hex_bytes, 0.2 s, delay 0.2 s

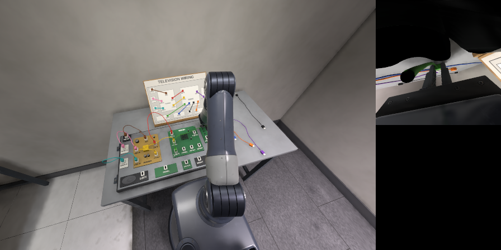R 230 707 626, 56 64 52, -68 0 73, 15. Base. Head -15 51. Camera 722, 0 78 63, 100 0 0

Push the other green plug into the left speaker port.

7048037067D67CE857FFF800800800800800
